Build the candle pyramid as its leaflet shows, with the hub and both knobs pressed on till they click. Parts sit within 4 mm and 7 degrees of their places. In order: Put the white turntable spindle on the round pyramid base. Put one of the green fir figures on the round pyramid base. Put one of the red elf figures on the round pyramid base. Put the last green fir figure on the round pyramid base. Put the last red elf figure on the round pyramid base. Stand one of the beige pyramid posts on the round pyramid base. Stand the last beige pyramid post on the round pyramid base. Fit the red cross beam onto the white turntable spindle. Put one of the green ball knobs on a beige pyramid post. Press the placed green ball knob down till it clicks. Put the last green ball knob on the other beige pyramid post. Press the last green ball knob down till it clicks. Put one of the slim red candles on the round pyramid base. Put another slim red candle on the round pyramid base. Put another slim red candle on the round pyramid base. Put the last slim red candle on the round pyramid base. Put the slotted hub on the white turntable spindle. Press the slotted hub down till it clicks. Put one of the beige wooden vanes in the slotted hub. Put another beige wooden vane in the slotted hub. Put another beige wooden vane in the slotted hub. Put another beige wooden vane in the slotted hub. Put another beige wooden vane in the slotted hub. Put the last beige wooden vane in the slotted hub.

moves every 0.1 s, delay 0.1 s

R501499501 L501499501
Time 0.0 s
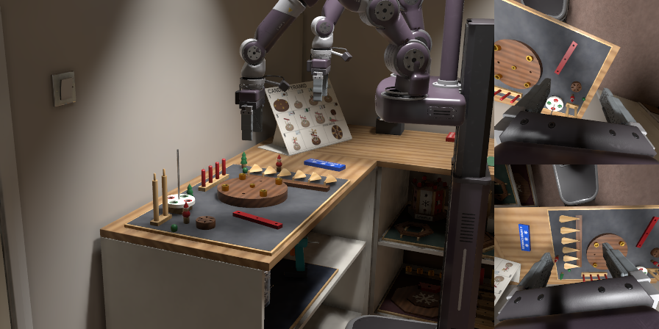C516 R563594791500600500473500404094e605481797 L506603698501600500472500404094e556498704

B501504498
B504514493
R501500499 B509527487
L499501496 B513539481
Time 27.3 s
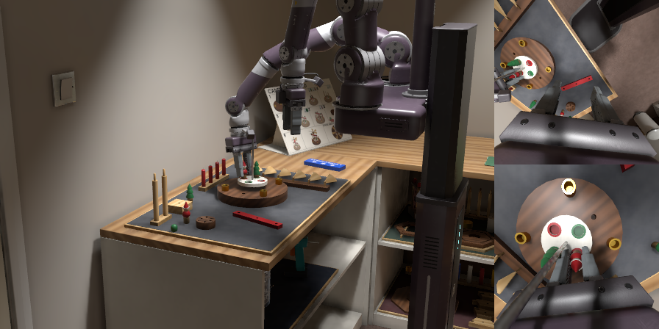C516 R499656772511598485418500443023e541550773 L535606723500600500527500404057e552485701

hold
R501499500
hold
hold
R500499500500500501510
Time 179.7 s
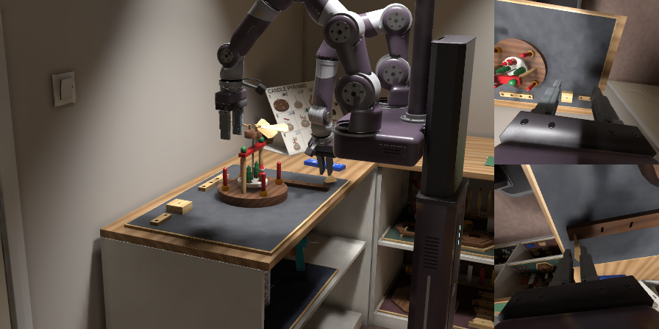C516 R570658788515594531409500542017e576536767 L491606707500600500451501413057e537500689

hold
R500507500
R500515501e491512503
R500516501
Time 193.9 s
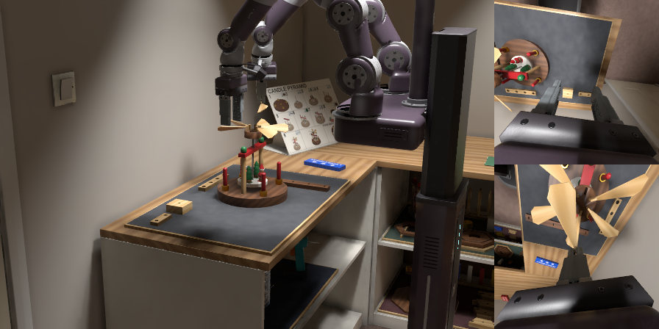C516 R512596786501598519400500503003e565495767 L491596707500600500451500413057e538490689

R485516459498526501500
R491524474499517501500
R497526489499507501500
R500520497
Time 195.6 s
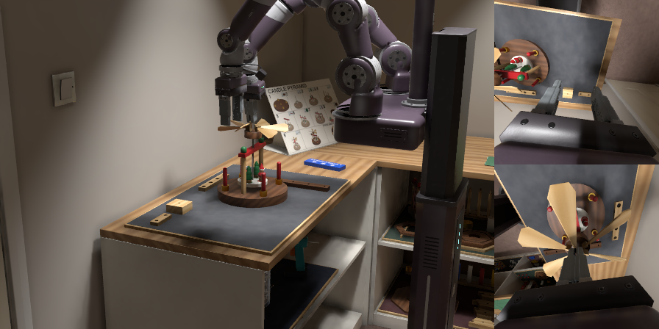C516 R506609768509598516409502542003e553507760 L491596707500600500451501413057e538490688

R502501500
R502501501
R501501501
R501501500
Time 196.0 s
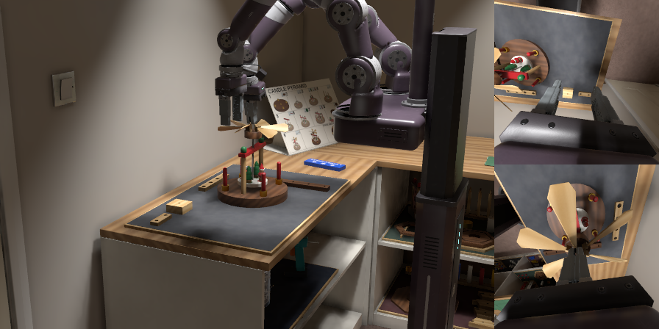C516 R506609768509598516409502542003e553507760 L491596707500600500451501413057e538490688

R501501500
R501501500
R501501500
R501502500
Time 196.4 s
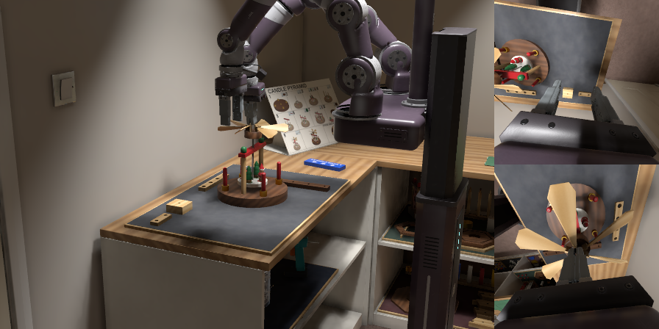C516 R506610768509598516409502542003e552508760 L491596707500600500451501413057e538490688

R501503499
R501504498500499500500
R500504498
R500503498
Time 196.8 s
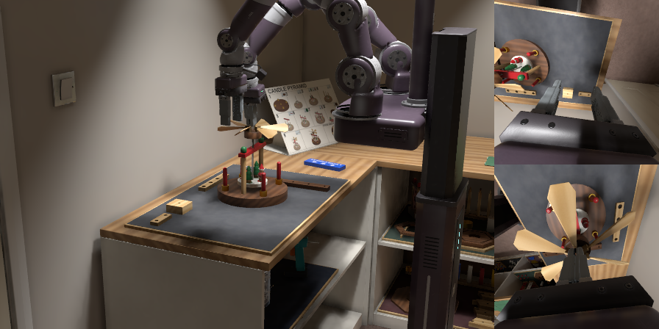C516 R505612768509598516409502541003e552509759 L491596707500600500451501413057e538490688

hold
R501499500
R502499501
hold
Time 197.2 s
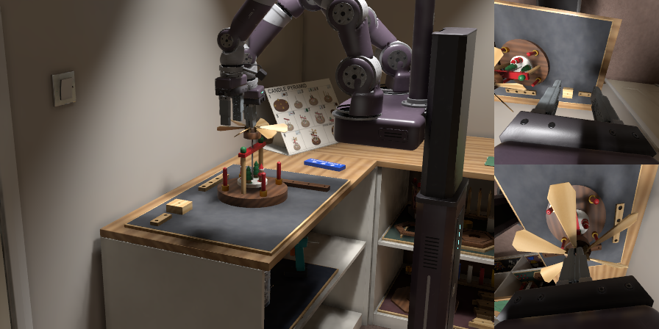C516 R505612767509598516409502541003e551509759 L491596707500600500451501413057e538490689

hold
hold
hold
hold
R501500500500500500510
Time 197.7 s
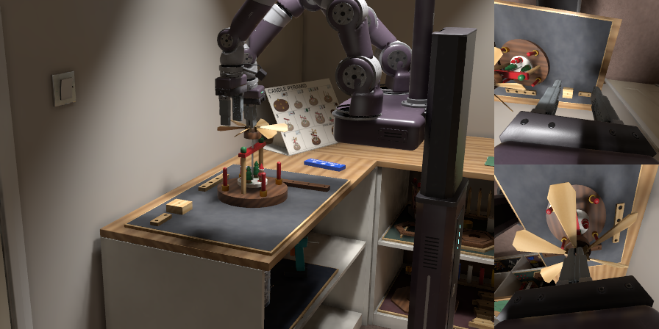C516 R505612767509598516409502541003e551509759 L491596707500600500451501413057e538490688

R501500500500500500506
hold
hold
R501499501
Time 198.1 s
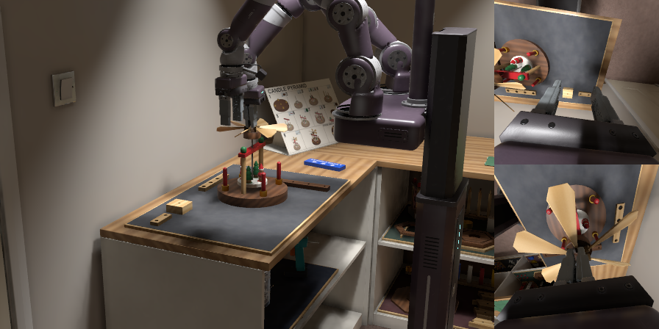C516 R505612767509598516409502541008e551509759 L491596707500600500451501413057e538490689

R502492501
R505484500499499500511
R520483497498494501500
R538485494496489502520
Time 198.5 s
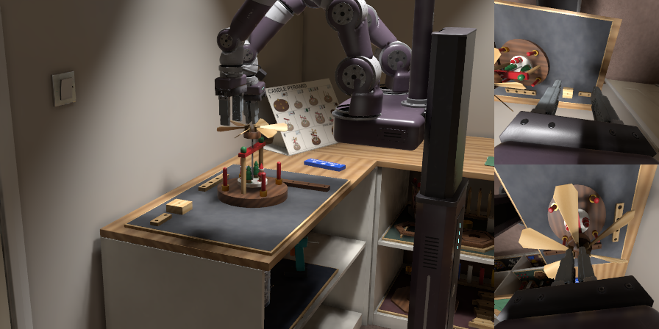C516 R507608767509598515408502539019e553507759 L491596707500600500451501413057e538490689

R552491492495486502500
R558496492494484502513
R560499491493483502500
R559500491493484501508
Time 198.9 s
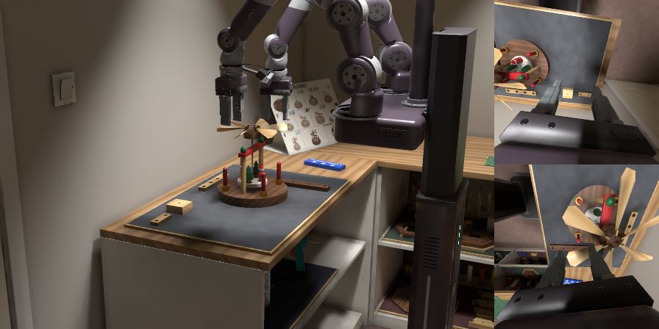C516 R529605764502600509402500518045e567494759 L491596707500600501451501413057e538490688

R552500492494486500500
R544500493495488500504
R532500495497491499500
R522500497498494499500
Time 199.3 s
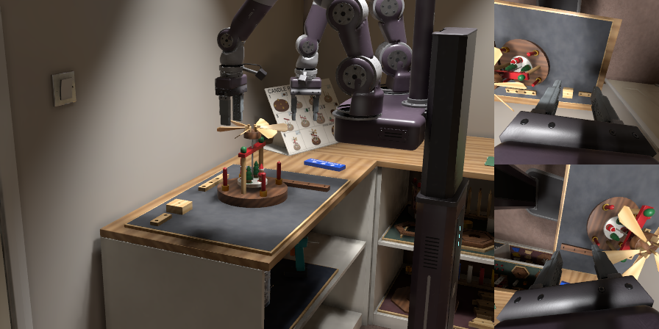C516 R549606761499600501400499499057e580487760 L491596707500600500451501413057e538490689

R512499498
hold
hold
hold
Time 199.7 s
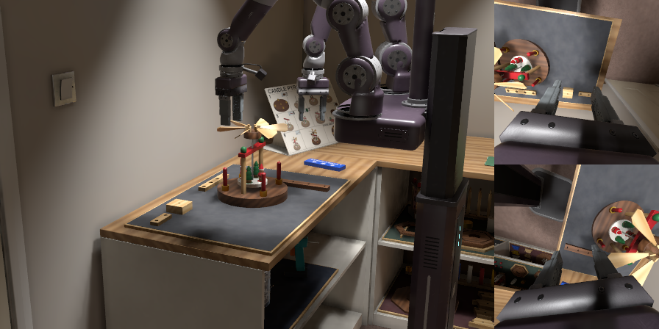C516 R553605760500600500400500495057e583485760 L491596707500600500451501413057e537490689

hold
hold
hold
hold
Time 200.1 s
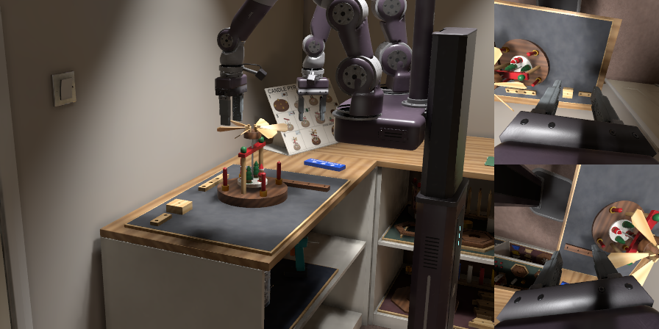C516 R553605760500600500400500495057e583485760 L491596707500600500451501413057e538490689

hold
hold
hold
hold
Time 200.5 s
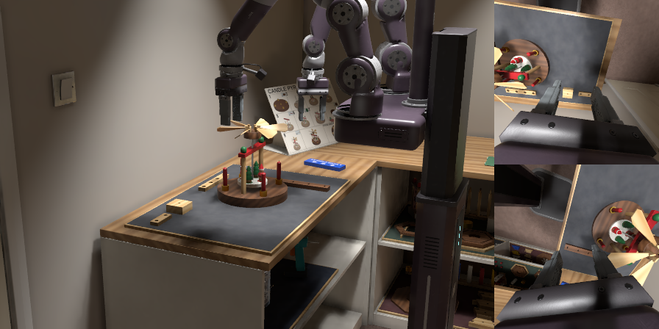C516 R553605760500600500400500495057e583485760 L491596707500600500451501413057e538490689

done
